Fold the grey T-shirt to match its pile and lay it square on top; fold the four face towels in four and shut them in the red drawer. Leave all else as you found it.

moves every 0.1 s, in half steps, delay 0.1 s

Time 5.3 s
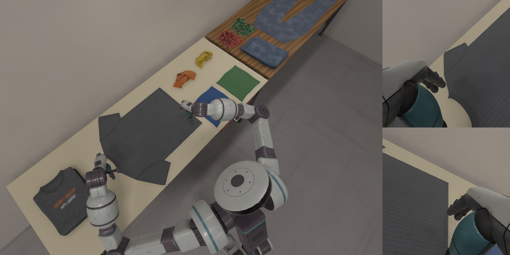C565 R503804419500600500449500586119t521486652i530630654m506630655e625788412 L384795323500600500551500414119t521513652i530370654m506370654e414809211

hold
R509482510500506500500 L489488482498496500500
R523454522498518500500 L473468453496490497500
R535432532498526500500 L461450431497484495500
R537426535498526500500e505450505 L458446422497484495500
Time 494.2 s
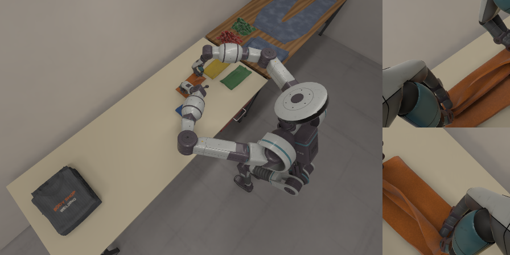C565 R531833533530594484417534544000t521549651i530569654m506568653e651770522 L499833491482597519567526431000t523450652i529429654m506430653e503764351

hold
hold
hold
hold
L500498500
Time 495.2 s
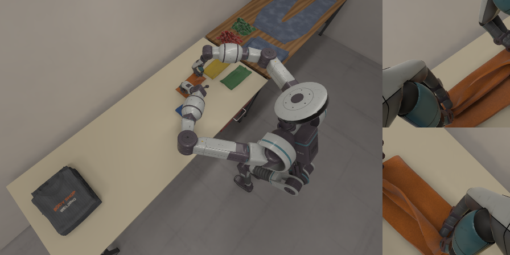C565 R531833533530594484417534544000t521549651i530569654m506568653e651770522 L499832491482597518567525431000t523450652i529429654m506430653e503764351

R491518507 L487510514486500486500
R493520507 L492510509493500493500
R498512502t501502499i500497499m500501500 L495506503t500497499i500503499m500500499
R502500498t501497501i500501500m500503501 Lt499503500i501500500m500498500
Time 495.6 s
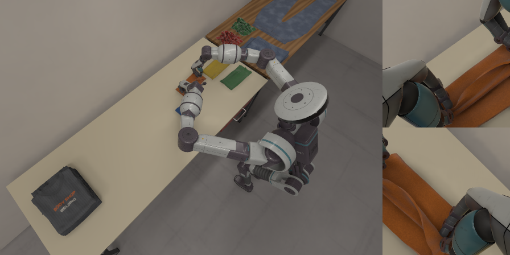C565 R530836534530594484417535544000t521549651i530569654m506568653e649771521 L498835493490599510569514429000t523450652i529429654m506430653e504762355

R507496497t500491502i500507501m500507502 L500498500t499509501i500495500m500494501
R509496497t500493502i500505501m500505501e511490506 Lt499507502i500496501m500496502
R509498497t500492502i500507501m500506501 L500498500t499509501i500494501m500494501e500494500
R507496495t500498500i500502500m500501500 Lt500504501i500497501m500498501
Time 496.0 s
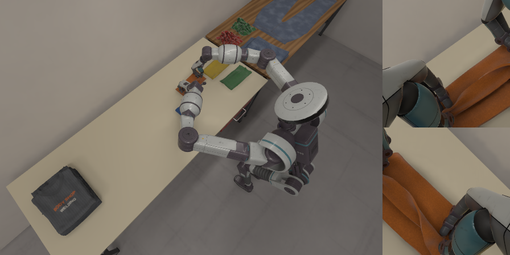C565 R531836533530594484417534544011t521543653i530574654m506574654e651771521 L497834493490599510569514429011t522457653i530426654m506426654e504762355

R507496495t500496500i500504500m500504500 Lt500505500i500495500m500495500
R507500497t500500499i500501500m500501500 L500500498t500501500i500499500m500499500
R506498499t500496500i500503500m500504500 L500498500t500503500i500497500m500496500
R505496497t500498500i500501500m500501500 Lt500501500i500499500m500499500
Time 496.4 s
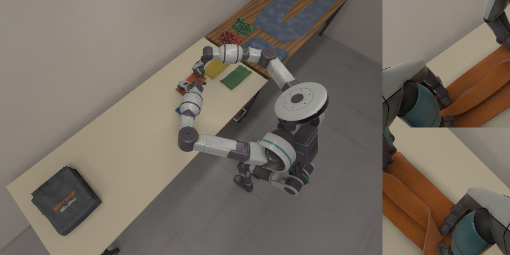C565 R532836533530594484417534544018t521539653i530578655m506578654e652770522 L497834492490599510569514429021t521463653i530421655m506421655e504762355

R507496495t500495500i500504500m500504500 L500498500t500504500i500496500m500496500
R507496497t500493500i500507500m500507500 L500496500t500507500i500493500m500494500
Rt500492500i500508500m500508500 Lt500507500m500493500
Ri500505500m500505500
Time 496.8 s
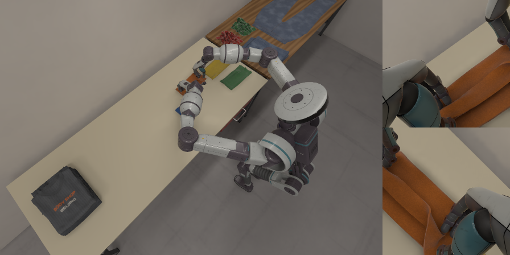C565 R533835532530594484417534544027t521534653i530582655m506582654e654770523 L497834493490599510569514429029t521467653i530417655m506417655e504761355

hold
hold
hold
R500488500 L500488500
R500478500 L500478500
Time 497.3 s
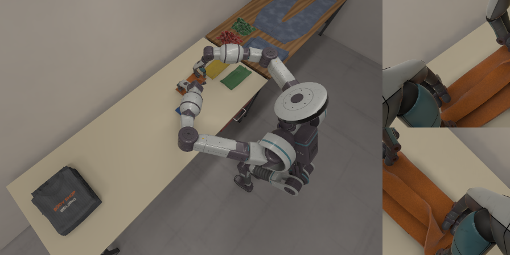C565 R534835532530594484417534544038t521529653i530587655m506587655e654769523 L497833493490599510569514429038t521471653i530413655m506412655e504761355

R500470500 L500470500
R500470498 L500472500
R500470500 L500472500
R500472500502500500500 L500472500e501480496
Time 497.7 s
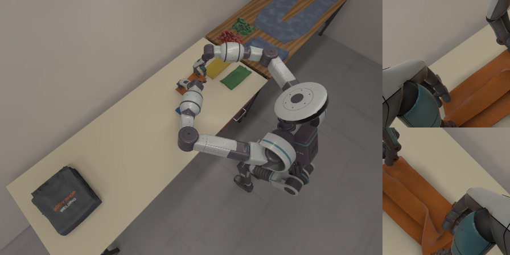C565 R534830532530594484417534544038t521529653i530587655m506587655e654767523 L497828493490599510569514429038t521471653i530413655m506412655e504759355

R502470502505506507500 L496468501496498497500e502478500
R503464505510514516500 L493464503495498495500e504474511
R505460507513518520500 L493462503493496493500
R505462505515518521500 L495462503493496493500
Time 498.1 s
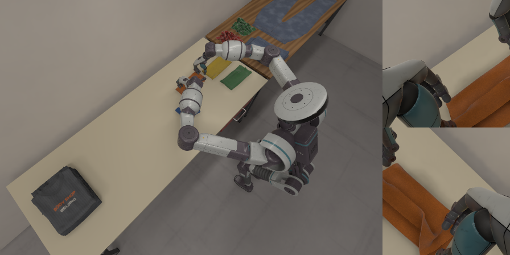C565 R533823533525596486417528549038t521529653i530587655m506587655e657765524 L496822493492599508570512429038t521471653i530413655m506412655e505755355

R504464503515518519500 L491462503493496493500
R501464504515518519500 L489464502493496493500
R501464504515518521500 L491464503493496493500
R503466505513518518500e527488507 L494466501493496495500e508478513
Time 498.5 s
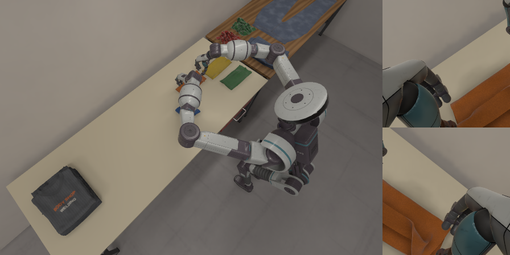C565 R533816534509599494422511561038t521529653i530587655m506587655e665762526 L495814493497600503572505431038t521471653i530413655m506412655e506751357

R504478503508512512500e518488503 L496476501e503480509
L498490502498500498500
hold
L500504500
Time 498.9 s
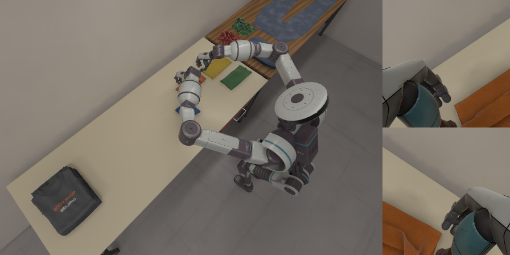C565 R534810535500600500427500568038t521529653i530587655m506587655e669760527 L495809493500600500573500432038t521471653i530413655m506412655e507748359

hold
hold
hold
hold
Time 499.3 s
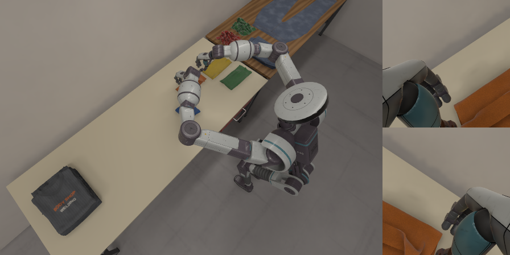C565 R533811535500600500427500568038t521529653i530587655m506587655e669760527 L495810493500600500573500432038t521471653i530413655m506412655e506748359

hold
L500512524t500498500i500502500m500502500
L500522547t501496499m500502499
L500534559498500500500t501492499i500505499m500503499
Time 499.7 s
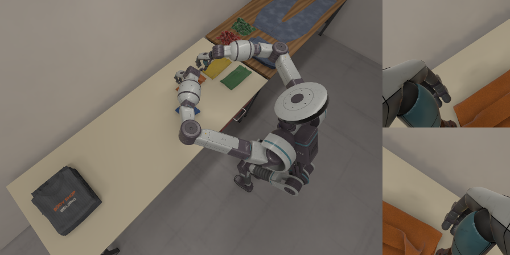C565 R533811534500600500427500568038t521529653i530587655m506587655e669760527 L495811496500600500573500432036t521470653i530414655m506413655e507749361

R500502502 L499536557498500500500t500497500i500503500m500503500
L500542549t500498500i500505500m500504500e516518551
Re502500500 L500546538500500500500t500498500m500504500e513520543
L497550528t500497500i500505500m500505500e509522532
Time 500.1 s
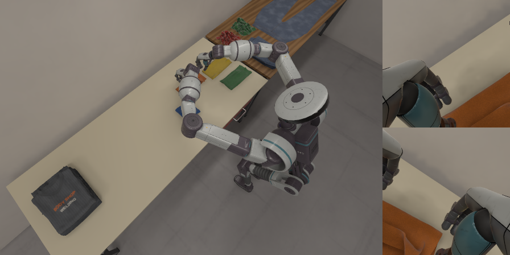C565 R533811535500600500427500568038t521529653i530587655m506587655e669760527 L495819507501600498573498432027t522465653i530419655m506418654e510753373

L499562516i500505500m500504500
L496558510500500500500t499498500m500504500
L500558502t499497500m500504500
L500546500
